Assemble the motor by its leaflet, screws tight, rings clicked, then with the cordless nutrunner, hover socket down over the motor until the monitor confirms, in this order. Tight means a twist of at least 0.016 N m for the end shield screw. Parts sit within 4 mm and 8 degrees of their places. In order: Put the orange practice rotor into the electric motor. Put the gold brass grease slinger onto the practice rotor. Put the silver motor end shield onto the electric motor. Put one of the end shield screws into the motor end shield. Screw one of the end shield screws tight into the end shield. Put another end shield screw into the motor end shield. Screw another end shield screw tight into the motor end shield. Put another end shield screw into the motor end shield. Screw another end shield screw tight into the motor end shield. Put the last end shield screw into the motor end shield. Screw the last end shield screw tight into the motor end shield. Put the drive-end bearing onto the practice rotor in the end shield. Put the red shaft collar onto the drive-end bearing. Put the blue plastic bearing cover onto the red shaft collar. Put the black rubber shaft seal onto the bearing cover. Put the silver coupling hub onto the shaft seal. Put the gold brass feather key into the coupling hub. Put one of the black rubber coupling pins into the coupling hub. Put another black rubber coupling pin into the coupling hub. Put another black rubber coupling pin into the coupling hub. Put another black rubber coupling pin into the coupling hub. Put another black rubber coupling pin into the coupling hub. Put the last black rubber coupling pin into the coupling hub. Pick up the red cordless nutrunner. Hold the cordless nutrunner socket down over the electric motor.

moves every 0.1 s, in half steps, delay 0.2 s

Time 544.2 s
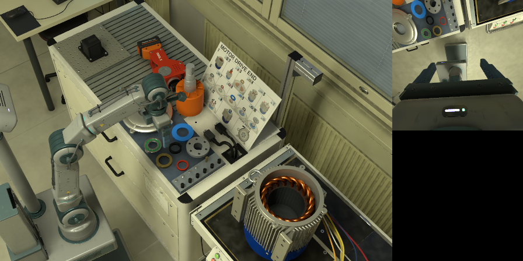C553 R476831493500600501546501411110e405817469

hold
R500496500
R500486500e500486500
R500470500e500468500
R500456500e500456500
R500446500e505456503
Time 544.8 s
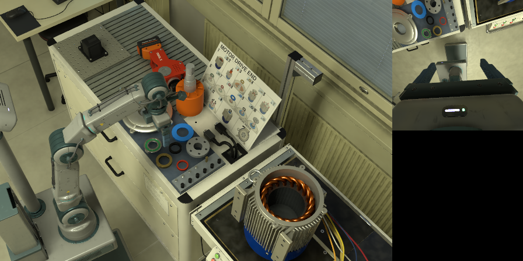C553 R476829493500600500546501411110e405816469

R500448500e505456503
R500452500e502456501
R499456498e500456500
R500458500e500456500
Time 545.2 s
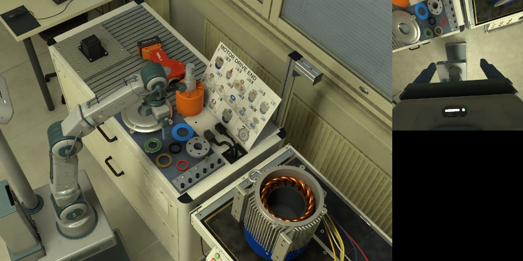C553 R476818493500600501546501411110e405807470

R500458500e500456500
R500456500e500456500
R500456500e500456500
R500458500e499456498
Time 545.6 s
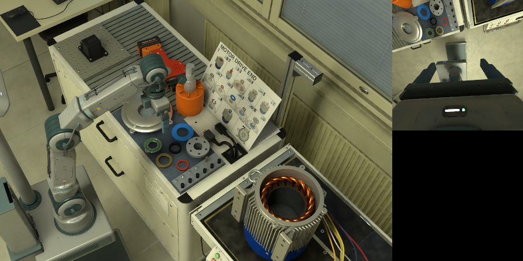C553 R476809493500600500546501411110e406798470

R500464500e495456497
R499476498e493462496
R500490500e495480497
hold
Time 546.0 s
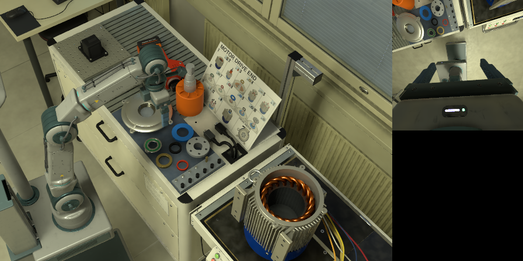C553 R476801493500600501546501411110e405789469

hold
hold
hold
B500500499
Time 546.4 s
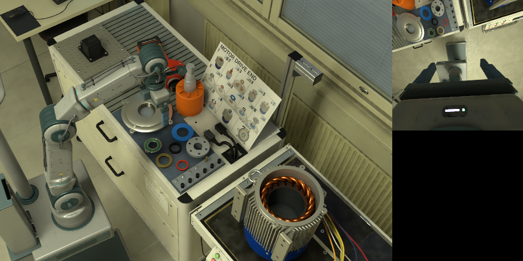C553 R476800493500600501546501411110e405786469

B499500494
B498500486
B496500476
B495500466
R499500498 B494500458
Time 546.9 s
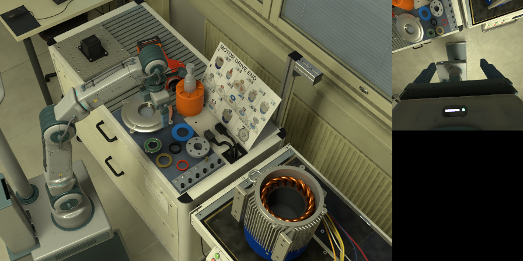C553 R476800491500600500544500410110e404786468

B492500450
R501500498 B491500443
B490501436
B489501430
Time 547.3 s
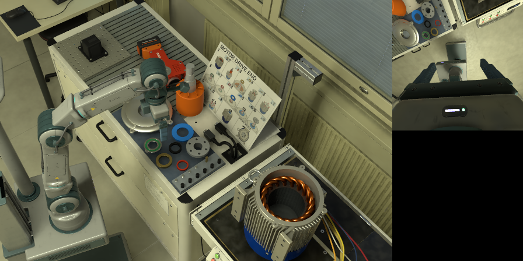C553 R477800477500600500533500405110e403786464

B488501425
R498498499 B488501421
B487501417
B487501415
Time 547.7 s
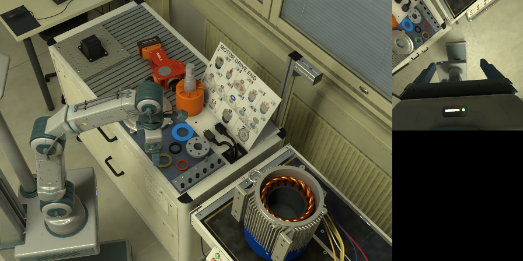C553 R475800455500600501513501401110e400786458

B486501413
B486501412
R500500500 B487501413
B487501415
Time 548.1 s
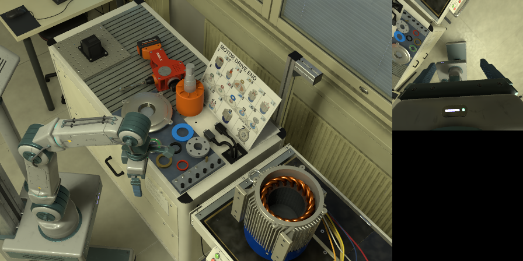C553 R466800429500600501488501401110e394786450

B487501417
B487501421
B489501425
B490501431
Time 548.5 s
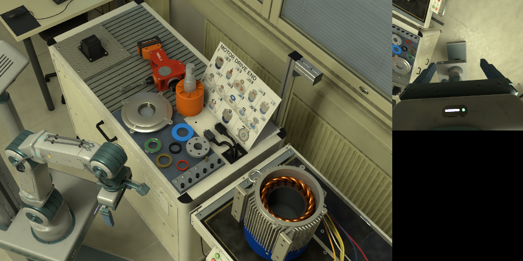C553 R452800407500600501465501406110e387786445

B490501437
B491501445
B492501452
R502500501 B494501460
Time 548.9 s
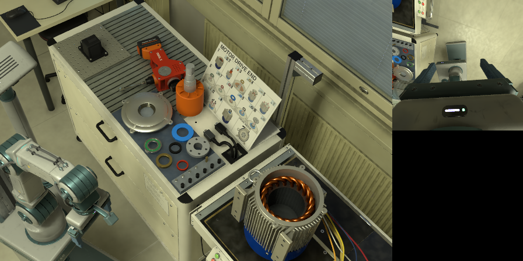C553 R436800392500600501447501415110e380786441

B495501469
B497501478
B498501487
B501501493
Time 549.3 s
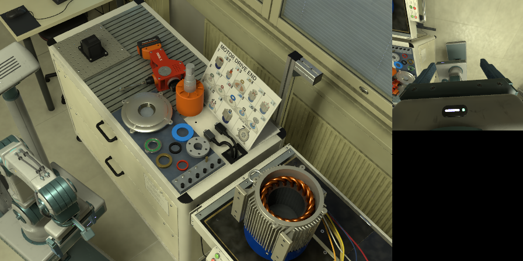C553 R427800385500600500438501421110e376786440

B510500490
R502500499 B525500477
B541499461
R506504492 B552498448
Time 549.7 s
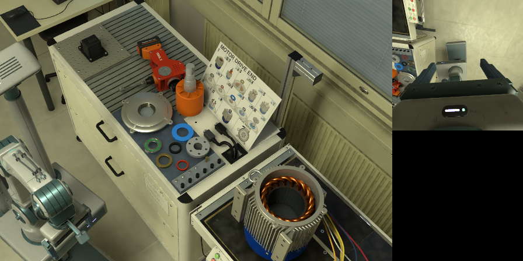C553 R426800383501600500436500423110e376786439

B559497441
B560497440
B557497444
B549497452
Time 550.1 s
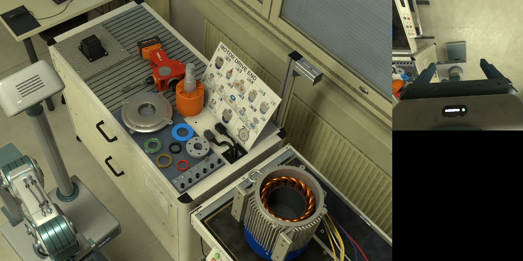C553 R431800358500600500426500433110e388786423

B538498464
B522499479
hold
hold
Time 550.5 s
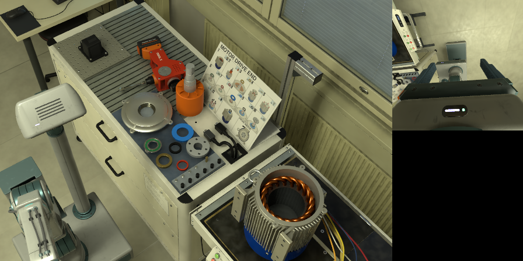C553 R432800336500600501418501442110e398786405

hold
R502500499
hold
hold
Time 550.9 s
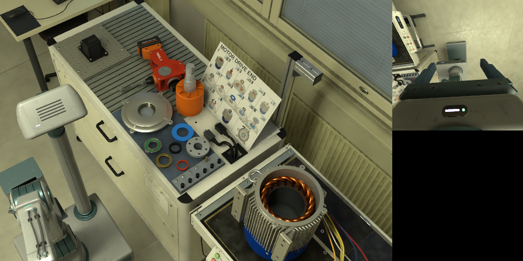C553 R432800336501600500418501443110e399786403

hold
hold
hold
B501500503
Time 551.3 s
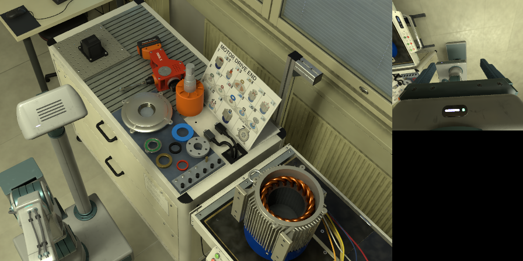C553 R432800336500600500418501443110e399786403

B503500508
B506500516
B508500524
R502500499 B510500531
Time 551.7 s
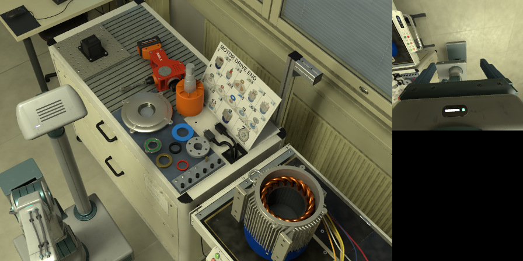C553 R433800336501600500419501442110e399786403

B513500537
B515501543
B517501549
B519501555
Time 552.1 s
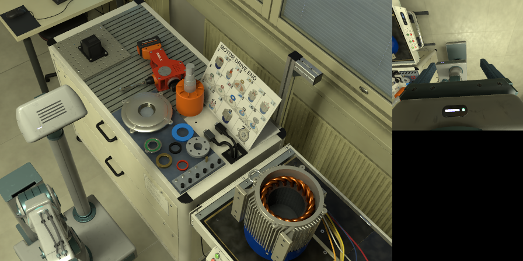C553 R444800337501600500424501435110e404786401

R501500502 B521501560
B523501566
B525502570
B526502575
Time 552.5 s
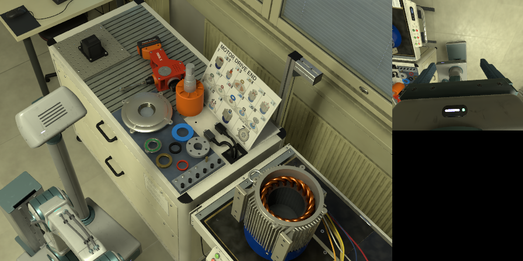C553 R463800342500600500436501423110e412786399

B528502579
R501500502 B529502581
B530503584
B530503587
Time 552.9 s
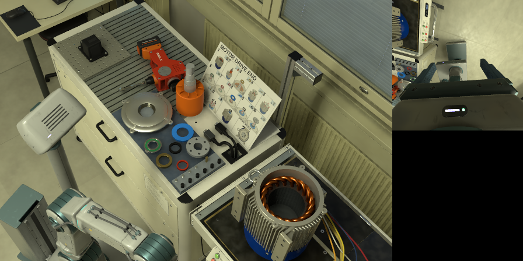C553 R487800353500600500454501411110e425786397

B531503588
B531503587
B532503588
B532503588
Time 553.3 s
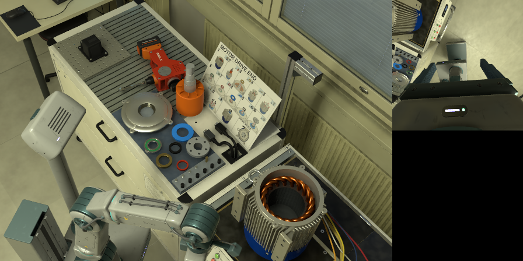C553 R511800372500600500477501403110e439786399

B531503588
B531503587
B530503585
B530503582
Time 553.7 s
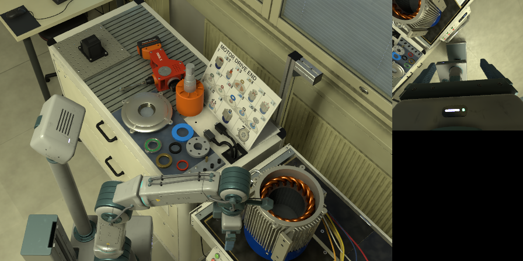C553 R530800396500600501503501400110e454786404

B529503580
B528503576
B526503573
B524503568
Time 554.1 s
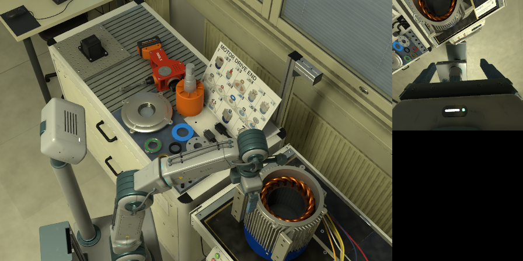C553 R542800423500600500527501404110e466786413

B523502564
B522502558
B520502554
B517502550
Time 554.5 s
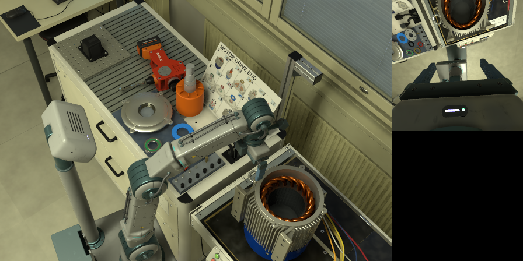C553 R546800447500600500545500411110e474786422

R499498498 B515502544
B513502538
B511502531
B508501524
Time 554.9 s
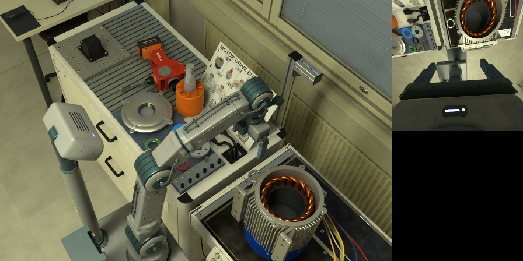C553 R546800464500600500557500418110e479786430

B506501518
R499500496 B504501512
hold
hold
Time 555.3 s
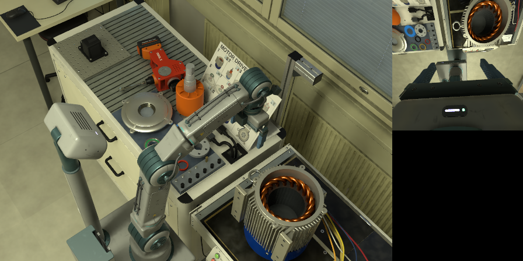C553 R546800472500600500562500422110e481786434

hold
hold
hold
hold
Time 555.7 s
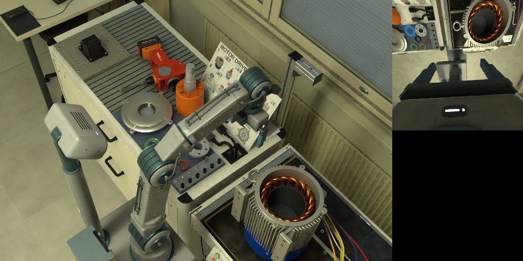C553 R546800472500600500563501422110e481786434

hold
B500500500
R506504498500498500500
R519512495500494500500
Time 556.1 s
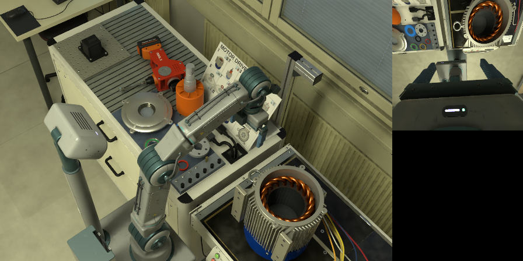C553 R546800472500600500563501422110e481786434

R538522488500490500500
R557534479498486501500
R572544467498482499500
R581554456498478499500e536506497
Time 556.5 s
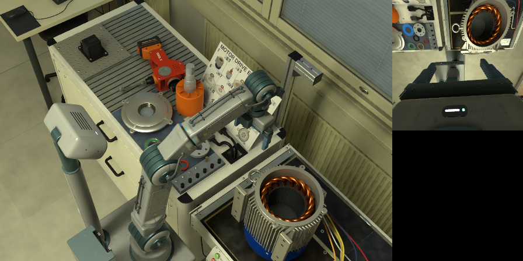C553 R551803470500600500567501426110e483787435

R585558447500476500500e543508489
R585562436500474500500e544510486
R578560434500474500500e540510485
R566556435500478500500e535508485
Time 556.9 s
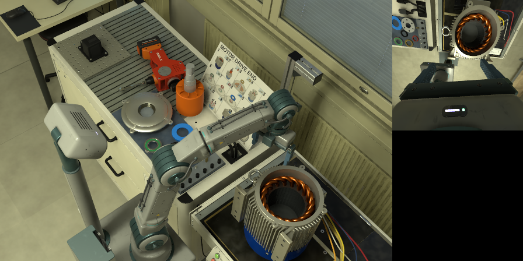C553 R568815461500600500578500437110e490788435

R554548438502482499500e528506482
R540538448501486498500e521506484
R526526464499490498500e513504488
R512512484
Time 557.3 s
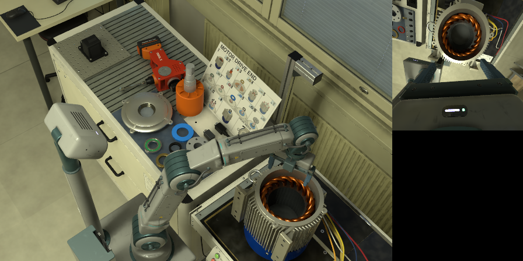C553 R581826448499600500586501450110e498790431

R503502497500498500500
hold
hold
hold
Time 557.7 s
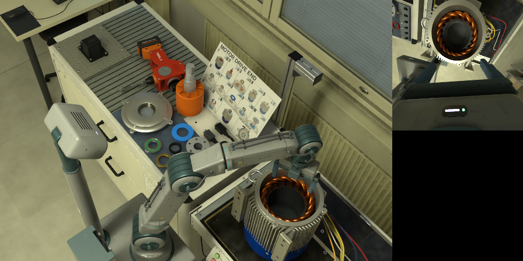C553 R583828445500600500588500453110e500790430

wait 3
R493506527502500499500
R485514554505500497497
R476520581507500496500
R471520594507500496496
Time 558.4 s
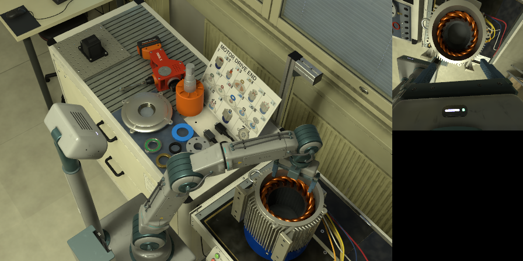C553 R583828446500600501588500453110e500790430

R467524604509500496500
R466526606509500494500
R461526605509500494500
R461524605511502495496
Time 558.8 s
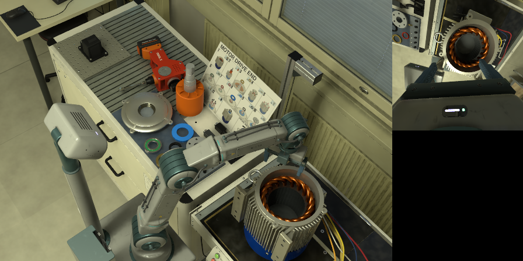C553 R578833465503600506588500453104e494789433

R461524605511500495500
R459526604511500495500
R457526604509500496500
R457526602509500496495
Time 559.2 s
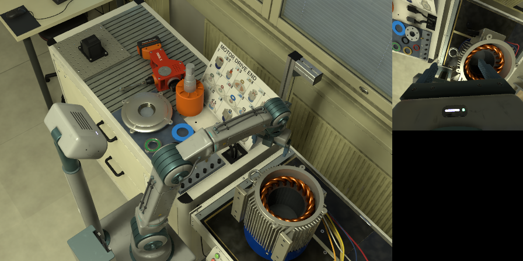C553 R570838487507599512588500452100e490788435

R455526603511500495500
R452526601511500495500
R452524600511500495500
R452524600511500495496
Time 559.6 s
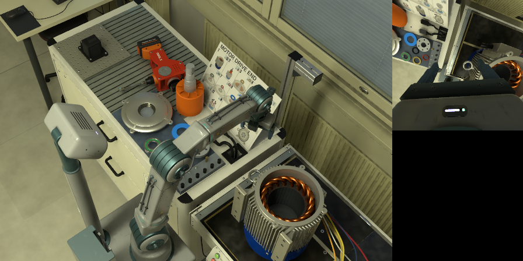C553 R561844508510598519588500452095e489788439

R450526600509500496500
R447526599509500496500
R445526599511500493500
R445526597511500493496
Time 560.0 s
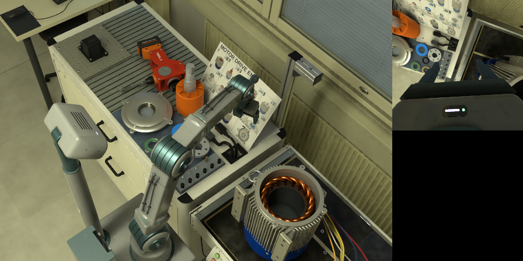C553 R550849529514596525588500452091e490789444

R442526596511500495500
R442526596511500495497
R442526594509500496500
R440524594509500496500
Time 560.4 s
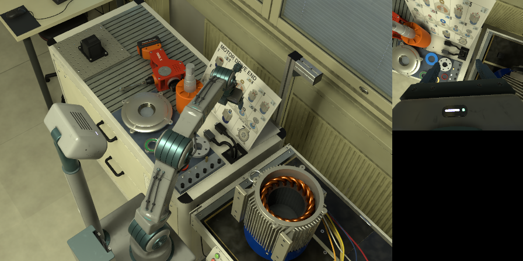C553 R539855549518593532587500452087e492791452

R440524592511500495500
R438524593511500493496e500524556
R435526590511500493500
R435526590509500496500
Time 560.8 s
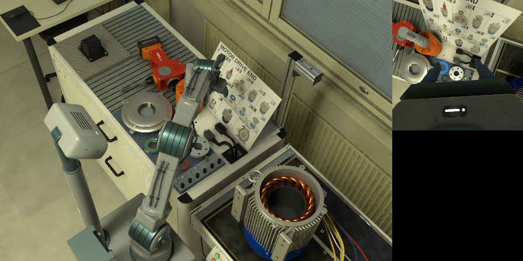C553 R527860569521590538587500451084e492795463

R435526590509500496500
R434524588511500495495
R432524586511500493500
R433524582509500494500
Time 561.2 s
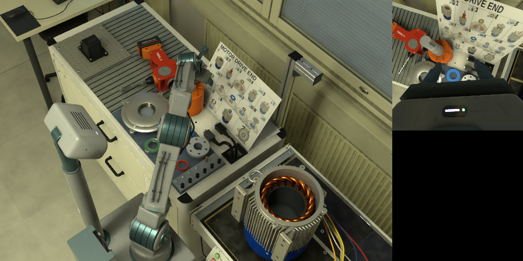C553 R513865587524587543587500451080e490802476

R445520566507500496500
R464512545506500498500
R485504521506500498500
R492502508
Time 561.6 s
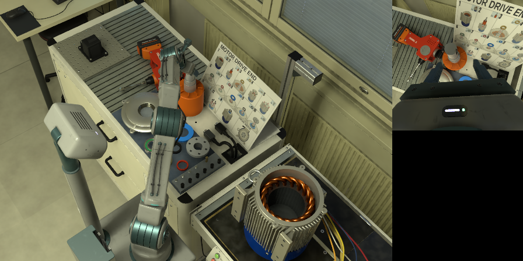C553 R499870604528583548587500451075e484810489

hold
hold
hold
hold
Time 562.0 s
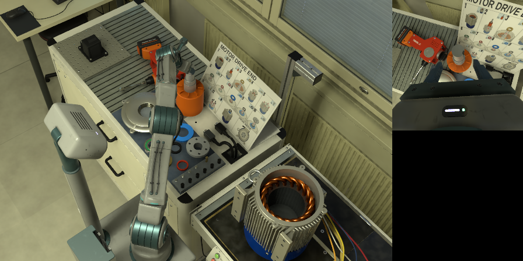C553 R497871607528582550587500451075e482812491

hold
R506512509
R512524515
R519540524
R520546528
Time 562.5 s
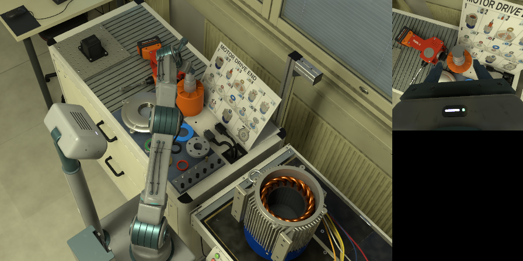C553 R498872608528582550587500451075e482812492

R522548529
R523546531
R521542532
R519538532
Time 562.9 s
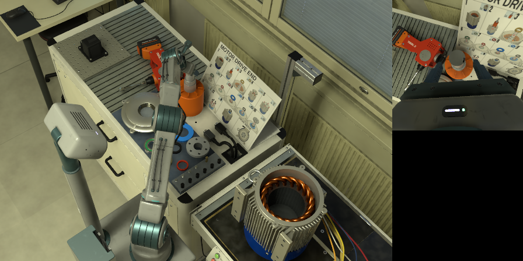C553 R502882614528582550587500451075e484819498

R515528525
R510518516
R504508507
hold
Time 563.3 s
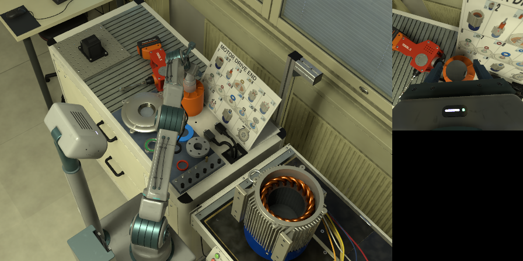C553 R506889620528582550587500451075e486827504

hold
R500500500500500500460
R500498500500500500460
R500500500500500500460
